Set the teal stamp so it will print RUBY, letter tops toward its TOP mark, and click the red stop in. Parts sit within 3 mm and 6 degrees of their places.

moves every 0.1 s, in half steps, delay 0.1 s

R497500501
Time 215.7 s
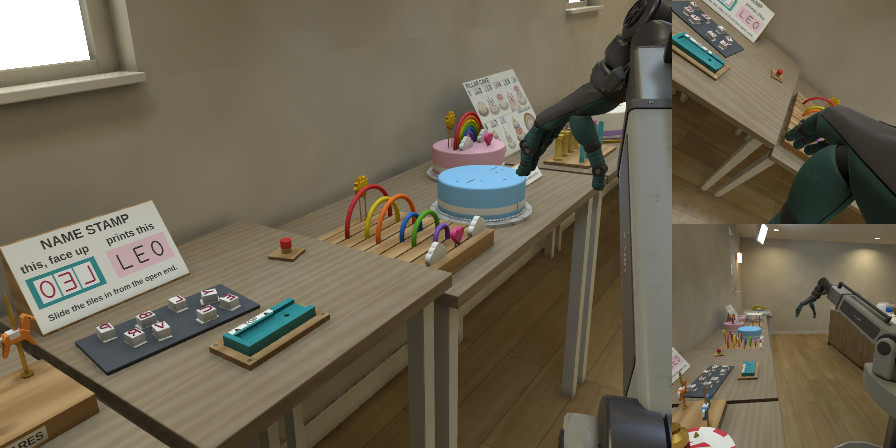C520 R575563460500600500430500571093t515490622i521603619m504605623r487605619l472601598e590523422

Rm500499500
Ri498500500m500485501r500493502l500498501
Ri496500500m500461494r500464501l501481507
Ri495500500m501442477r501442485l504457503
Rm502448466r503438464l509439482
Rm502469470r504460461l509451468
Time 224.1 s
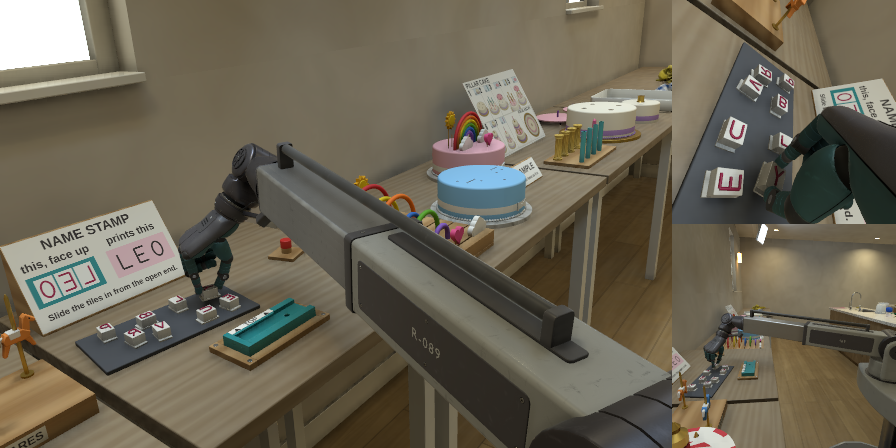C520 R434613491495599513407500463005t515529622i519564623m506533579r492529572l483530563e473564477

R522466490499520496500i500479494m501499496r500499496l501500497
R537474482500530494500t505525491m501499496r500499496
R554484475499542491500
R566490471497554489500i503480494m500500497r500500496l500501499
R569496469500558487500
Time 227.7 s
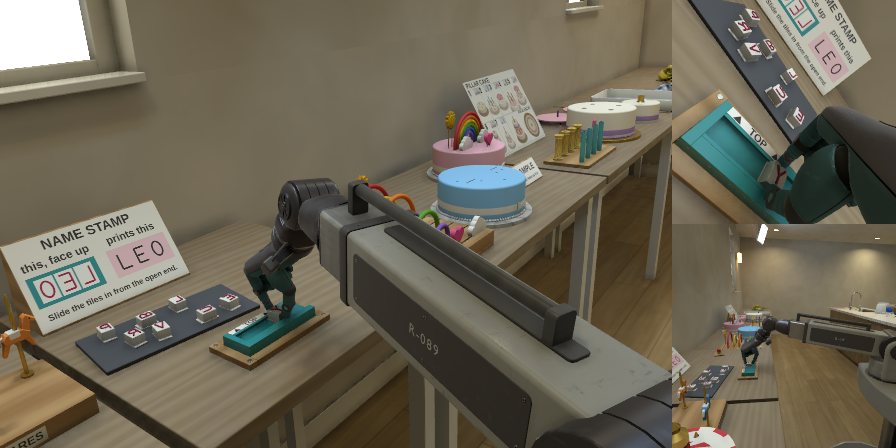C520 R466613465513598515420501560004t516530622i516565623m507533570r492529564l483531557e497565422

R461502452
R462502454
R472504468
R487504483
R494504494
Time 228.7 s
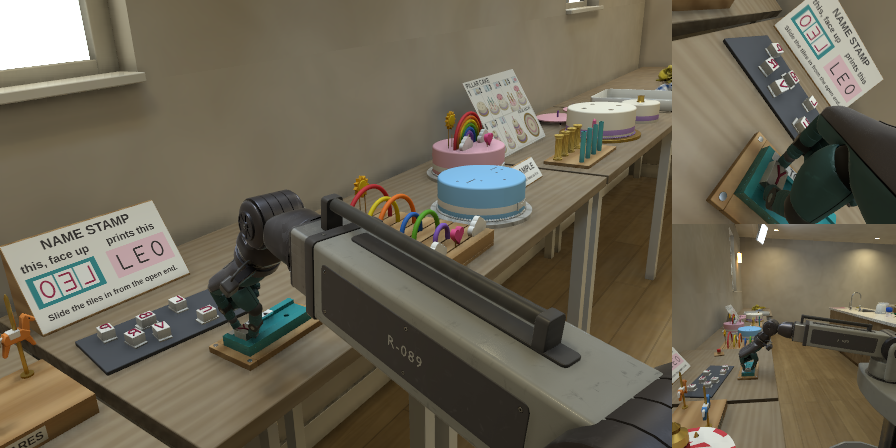C520 R456613452513598515420502560004t515530622i516565623m507533570r492529564l483531557e489565411

Rr499500500
R499500502t500500499i500501500r500500499
R499498502t500499500r500500499
R499490502t500495500i500505500m500500501r501500500l500500501
R499482502t500492500i500508500m500502505r500501506l499501504
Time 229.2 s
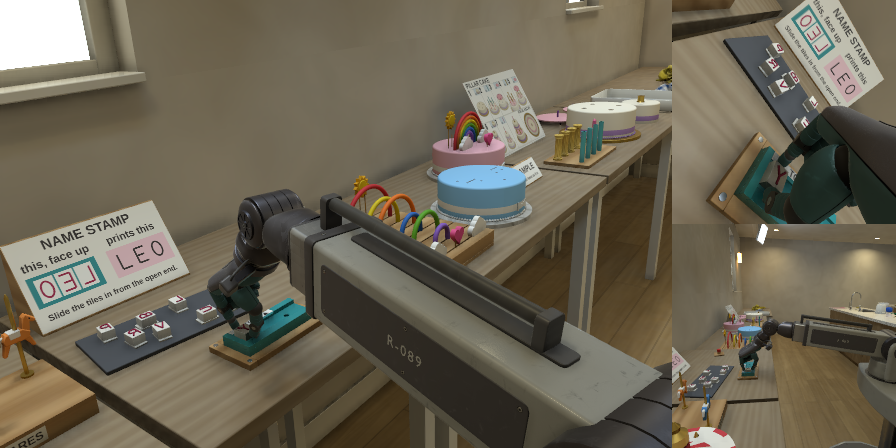C520 R456613452513598514420502560008t515527622i516568623m507533570r492529565l483531557e489565411

R497474503500504500500t500494500m499501510r500501507l500500506
R492472506500508500500i499503500m499500509r499501505l500500510
R480480510501520503500m499500508r499501507l500501507
R465492516500536506500m500501506
R451500522500552506500i500499500m500501503r500501504l500501502
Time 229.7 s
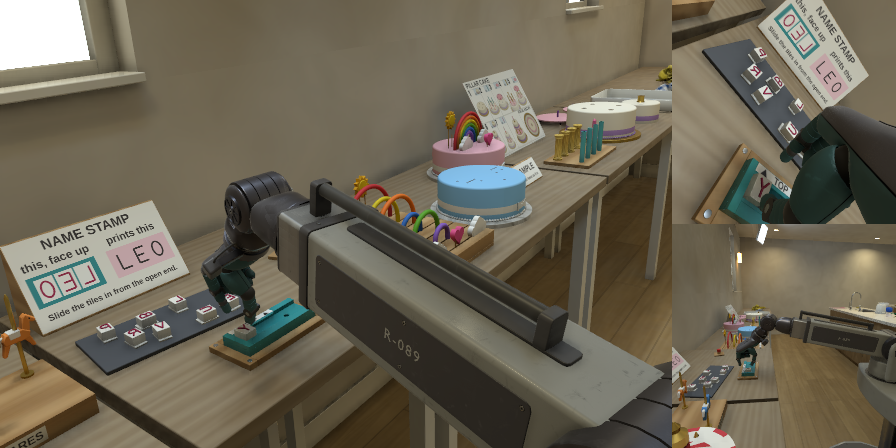C520 R454607453514598514425501566019t515521622i515575623m506533580r492530573l482531566e486560411

R443500528500562506500m500501503r500501502l500500502
R438500530499566508500m500501502l500500504
R438500530501566509500r500500501
R438500530501566509500m500501502l500500501
R438500529501566509500m500502502l501500501
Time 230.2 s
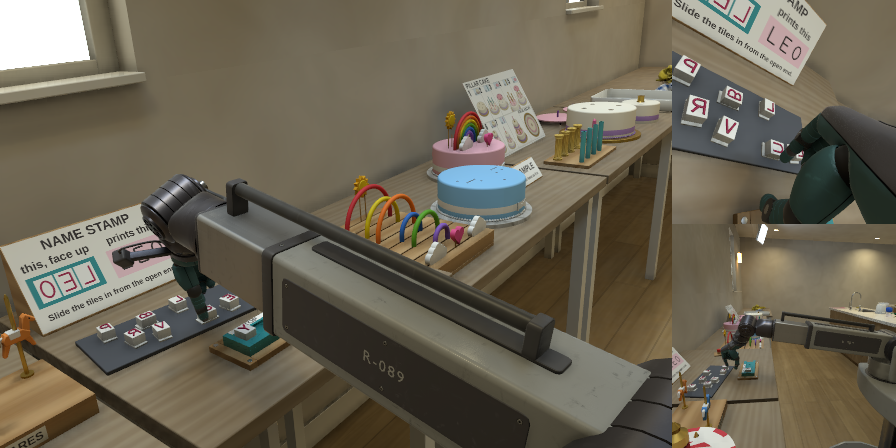C520 R437607461512599506479497598019t515520622i515575623m507535585r491531578l482532570e462560414

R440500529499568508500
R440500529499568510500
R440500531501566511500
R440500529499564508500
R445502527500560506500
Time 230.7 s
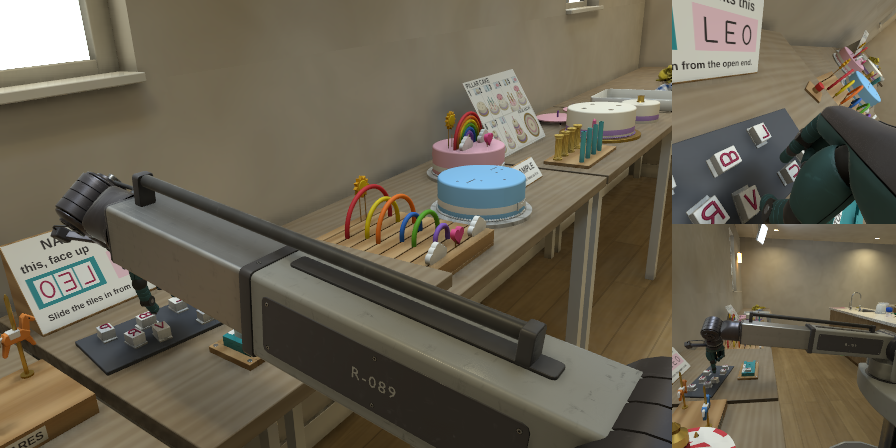C520 R422607468505600501536497593020t515520622i515574623m507537587r491531578l482532570e433559425

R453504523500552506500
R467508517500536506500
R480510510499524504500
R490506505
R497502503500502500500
